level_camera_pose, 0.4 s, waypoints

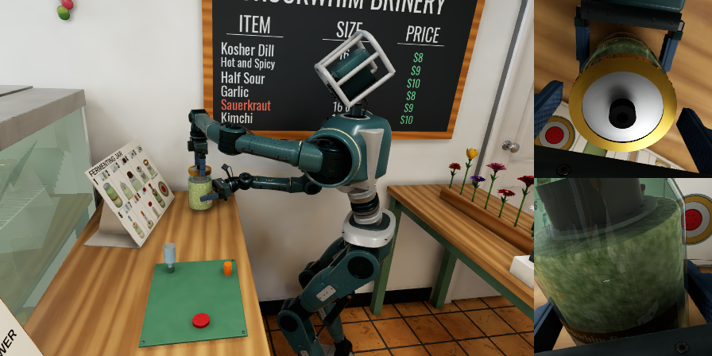R -256 591 1335, -89 14 -44, -44 0 90, 100. L -251 479 1337, 1 100 0, 35 0 -94, 108. Base. Camera 1454, 2 36 93, 100 -5 0
R436648584411514456456500590100 L437620584501600500535500406108 B500500500

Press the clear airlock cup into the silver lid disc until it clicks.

R436648584412515455454499589090 L437619584501600500591500458108
